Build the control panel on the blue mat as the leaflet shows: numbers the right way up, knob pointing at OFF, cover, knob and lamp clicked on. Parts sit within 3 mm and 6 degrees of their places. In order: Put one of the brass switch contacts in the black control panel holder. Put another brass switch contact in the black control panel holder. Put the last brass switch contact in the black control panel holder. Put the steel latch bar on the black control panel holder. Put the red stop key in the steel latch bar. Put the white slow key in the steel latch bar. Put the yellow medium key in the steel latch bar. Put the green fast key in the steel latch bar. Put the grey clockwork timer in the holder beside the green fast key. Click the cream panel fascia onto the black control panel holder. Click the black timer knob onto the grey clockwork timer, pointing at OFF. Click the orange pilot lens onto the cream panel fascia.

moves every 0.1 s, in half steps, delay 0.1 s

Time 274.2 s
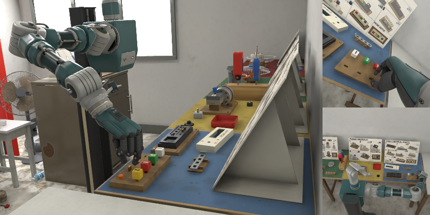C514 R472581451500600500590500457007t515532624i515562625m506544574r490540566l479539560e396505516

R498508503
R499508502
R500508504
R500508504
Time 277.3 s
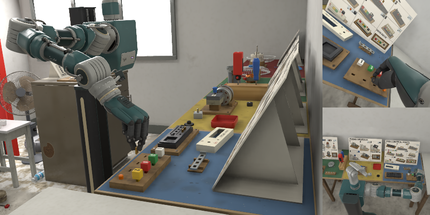C514 R480573463499600500590501457000t515540624i517554626m506544566r491541559l479540553e394501517

R560486599e501508498
R561490600
R561496600
R563500601
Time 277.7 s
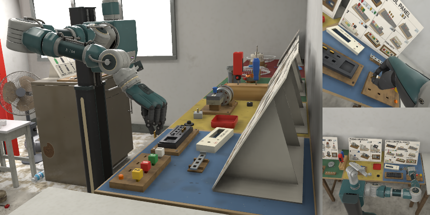C514 R491571480499600500590500457000t515540624i517554626m506544566r490542558l479541553e394502517

R561506597501500498500
R558510593
R548516580
R537520562
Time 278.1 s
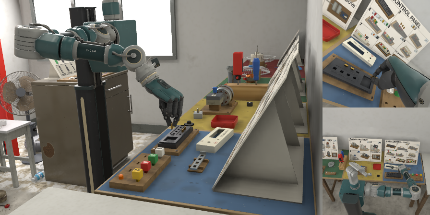C514 R504572499500600500590500456000t515540624i517554626m506544566r490542558l479541553e401508514

R521524538
R509522520
R500516507
R498510503
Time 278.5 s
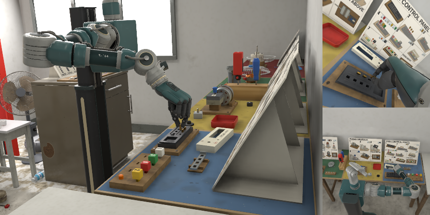C514 R509577507500600501590500456000t515540624i517554626m506544566r490542558l479541553e406513512

hold
hold
hold
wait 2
R499500502498502499500
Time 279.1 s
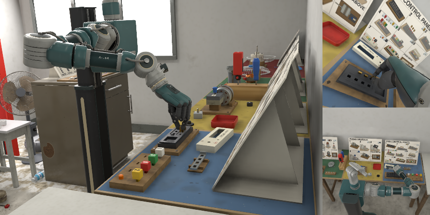C514 R509578507500600501590500456000t515540624i517554626m506544566r490542558l479541553e406514512

R499504502497506501500
R498510503497508501500
R498510503
R498510503500502500500
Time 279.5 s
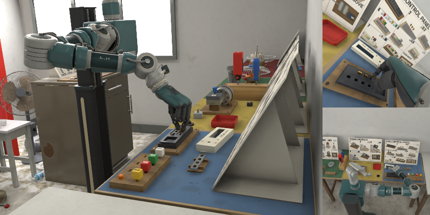C514 R509580507500600499588500453000t515540624i517554626m506544566r490542558l479541553e407514512

R499510502
R499508502
hold
hold
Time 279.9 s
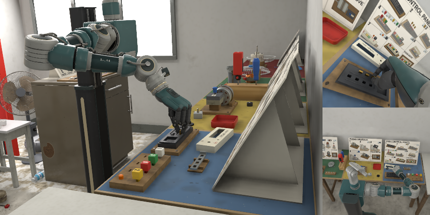C514 R509582507500600500588500453000t515540624i517554626m506544566r490542558l479541553e407515511

hold
Rt501503499i500496498
Rt500501500i500499500
Rt500499500i500501500
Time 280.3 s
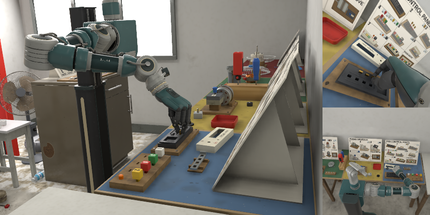C514 R509582507500600500588500453000t515539624i516554625m506544566r490542558l479541553e407515511

Rt500498500i500502500
Rt500497500i500502500
Rt500497500i500503500
Rt500493500i499506500m500500502r500500502l500500502
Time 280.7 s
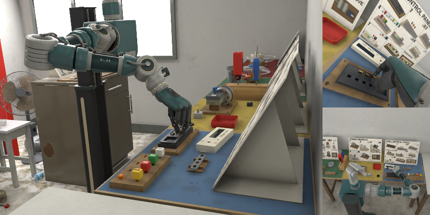C514 R509582507500600500588500453000t515537624i517557626m506544566r490542558l479541553e407515511

Rt500493500m500501504l500500503
Rt500496500r500497504l500499503
Rt500499500m500501504r500498504l500500503
R500496504m500500502r500500503l500500502
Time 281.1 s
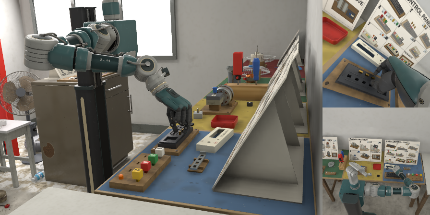C514 R509582507500600500588500453008t515531624i516562626m506545570r490541561l478540556e407515511

R500488504m500500502r500501503
R501482503m500500502r500500502l500500501
R499478502r500500502
R499482502r500499501l501500501
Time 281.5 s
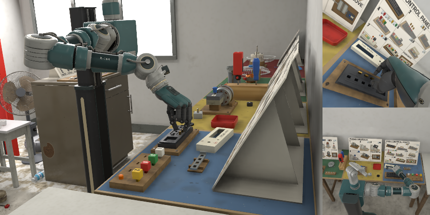C514 R509580507500600500588500453008t515531624i516562626m506545572r490541565l478540558e407514512

Rm500499501r500500501
hold
Rm500499501l500499501
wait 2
Rt500497501i499505501
Rt499484503i498519502
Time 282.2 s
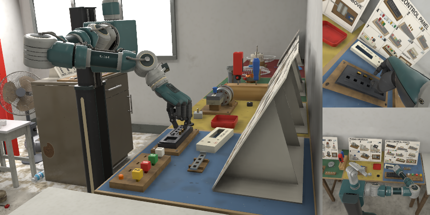C514 R509578507500600500588500453007t515531624i516562626m506544574r490541566l478539559e406514512

Rt500469502i499533501
Rt500463498i500536497
R498498503t501471496i501525496
hold
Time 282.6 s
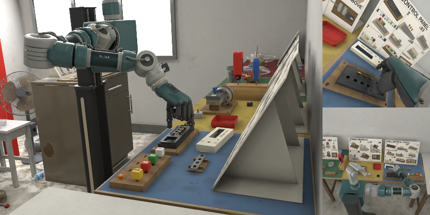C514 R509578507500600500588500453050t515504627i514594627m506544574r490541566l478539559e406514512

hold
hold
R501486494t500501500i500496501
R504476481500498500500t500506501i500488502
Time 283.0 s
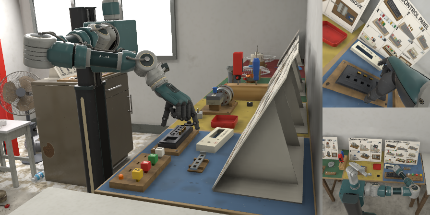C514 R509578507500600500588500453072t515488623i515605624m506544574r490541566l478539559e406514512

R509470454500496500500t500511501i500483497
R513476431500494500500t500514500i500486495
R519482406500494500500t500513496i500489488
R522492397498494499500t499512489i501489485
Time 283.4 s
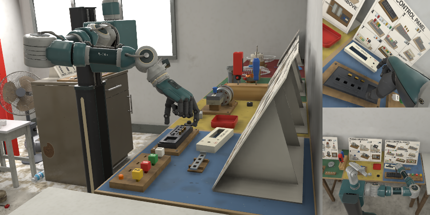C514 R511573499500600500589500455052t516499624i515588622m506544574r490541566l478539559e407514511

R521502391498492499500t500512484i501489489
R522512394498492499500t500509486i501490494
R520524397498494499500t501511492i501491499
R520536409498494499500t501511497i501495500e554536495
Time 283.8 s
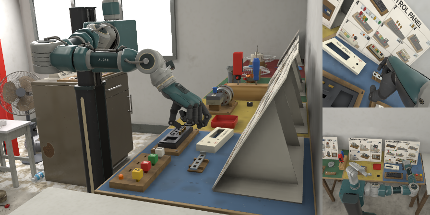C514 R515573477500600500591500460030t516515609i516574608m506544574r490541566l478539559e414519510

R512544433t501507499i500496500e550526495
R509546458t500502500i500498500e539524498
R502538480t500499500
R500528496t500501500
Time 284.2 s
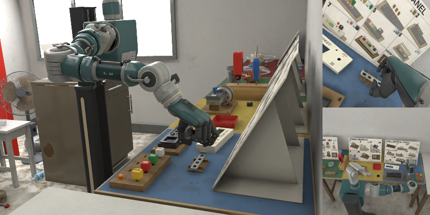C514 R517582462500600501593500462017t517524606i517568608m506544574r490541566l478539559e423525509

R499516502
R500510504500498500500t501504499i501495498m500500499r500500499
Rt501502500i500499500m500500501r500499500
Rt501504499i501497499m500500499
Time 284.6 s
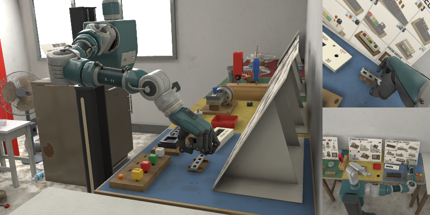C514 R518586461500600500593500462015t517525606i517567608m506544574r490541566l478539559e424527509

Rt500501500i499502501m500500501r500500501
Ri500502500
hold
Ri500501500
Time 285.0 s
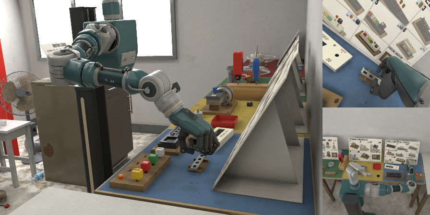C514 R518587461500600500593500463012t517528606i517566608m506543574r490540566l478539559e424527509

Rt500499500
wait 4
R499502502
R499506502
R499508502
R499506502
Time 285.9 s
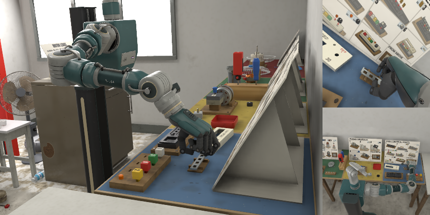C514 R518587461500600500593500463014t517527606i517567608m506543575r490540566l478539559e424527509

R499506502
R499508502
R499508502
R499508502
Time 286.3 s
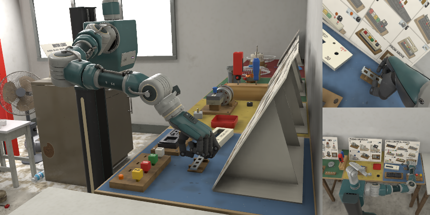C514 R517589461500600500593500463014t517527606i517567608m506543575r490540566l478539559e425528509

R501508503
R501508503
hold
R498500503
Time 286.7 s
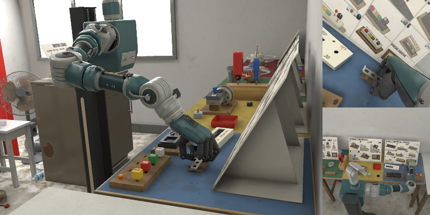C514 R518591461500600500593500463014t517527606i517567608m506543575r490540566l478539559e425529510

hold
hold
hold
Rt500505500i500495500
hold
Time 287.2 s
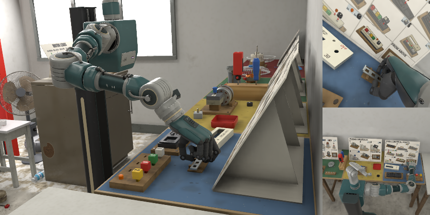C514 R518591461500600500593500463014t517527606i517567608m506543575r490540566l478539559e425529510

hold
Ri501495500
Ri500495500
Rt501502500i501495500
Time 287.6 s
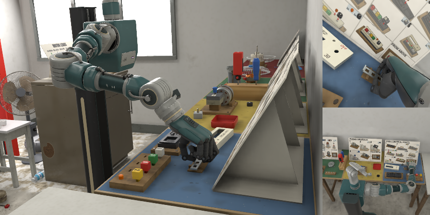C514 R518591461500600500593500463006t517532606i518561608m506543575r490540566l478539559e425529510

Rt500499499i500499499
Rt501502498i501498498m500500498r500500498l501500499
Rt501504498i501497498m500500497r500500497l501500497
Rm500500497
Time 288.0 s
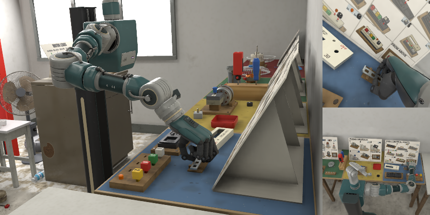C514 R518591461500600500593500463006t518531606i518560608m506544574r490540565l479539559e425529510

Ri500495498m500500497r500500497
Rt500504498m500500497r500500497l501501498
Rm500500497l501501498
Rm500500497r500500497l500501498
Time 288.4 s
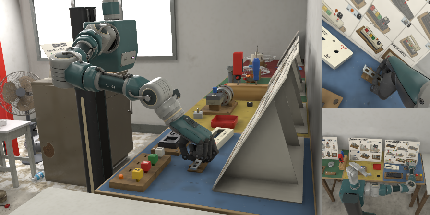C514 R518591461500600500593500463006t518532606i518561608m506544570r490540562l479540556e425529510

hold
R499496502m500500497r500501497l500500498
R499484502
R499466502m500500497r500501498l500501498
R500438504
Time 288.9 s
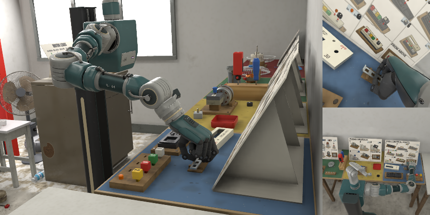C514 R518591461500600500593500463006t518532606i518561608m507544566r490541558l479540553e425528510

R498414508m500501498r500501498
R496396514
R494390522503500499500
R492392537505500499500m500501499r499501499l500501499
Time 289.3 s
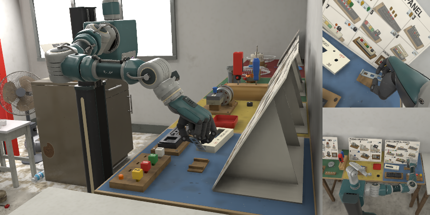C514 R517576462500600500593500463006t518532606i518561608m507544563r490542557l478541552e423524509

R488398551507500497500
R486408566508500498500
R482420580511500497500
R481442594512500496500
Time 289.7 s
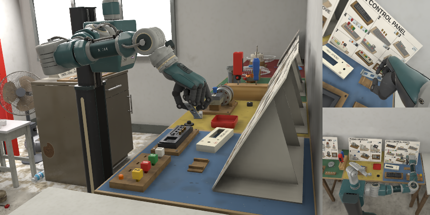C514 R516555471502600504593500463006t518532606i518561608m506545563r490542556l478542551e417518509

R478462603512500496500
R476488609514500497500
R476508609514500497500
R479536604514500497500
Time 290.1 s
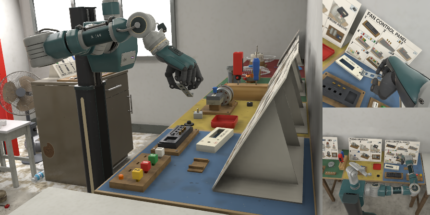C514 R512547490505599512593500462006t518532606i518561608m506545563r490543556l478542551e408512511

R480554595512500496500
R483574583512500496500
R485588568509500496500
R489598549
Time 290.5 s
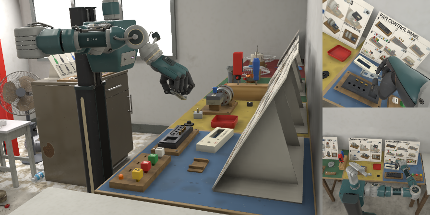C514 R509557509508598519593500462006t518532606i518561608m506545563r490543556l478542551e400507514

R493600535504500498500
R496588523503500499500
R497572512
R500548504
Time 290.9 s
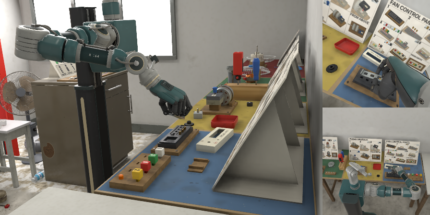C514 R507576517509597522593500462006t518532606i518561608m506545563r490542556l478542551e401508514

R498532503t499503498i501494497r500501500
R499516502
R499508502
hold
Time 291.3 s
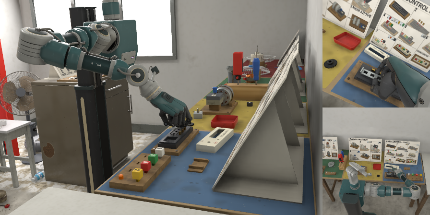C514 R507584517509597522593500462006t518532606i518561608m506545563r490543556l478542551e402510513

hold
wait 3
R500500504
R500502507501500498500
R499504509
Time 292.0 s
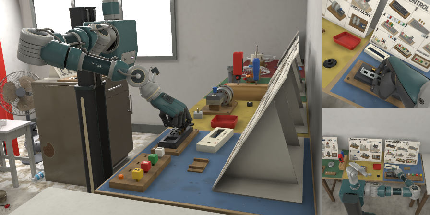C514 R507584517509597522593500462006t517532607i518561608m506545563r490543556l478542551e403510513

R499506506
R498506503
R499506502
R501504503
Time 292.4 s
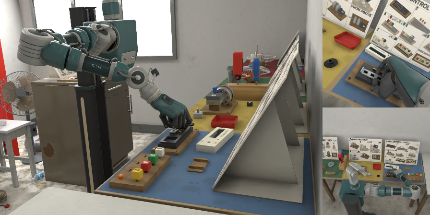C514 R507586518510597523593500462006t517532607i518561608m506545563r490543556l478542551e403511513

hold
R498502503i501495498
R498500503t499502498i501496498m500499501r500499501l501499501
Rm500499502
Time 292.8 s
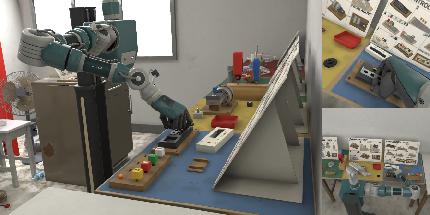C514 R508586518510597523593500462006t517532606i518561608m506545563r490543556l478542551e403511513

Ri501495498r500499502
Rl500500501
Rt499501499i500498499r500501500
Rt500499500i499500500m500500499r500500499l500500499
Ri500501500r500500499l500500499
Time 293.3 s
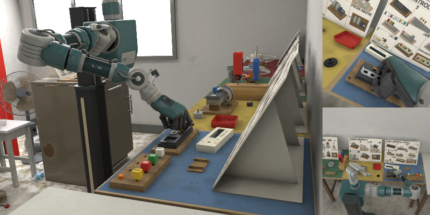C514 R507586518510597523593500462006t517532606i518561608m506544564r490542558l478541552e403511513

Rt500498500i500502500
R499494502
R499486502
R501472503
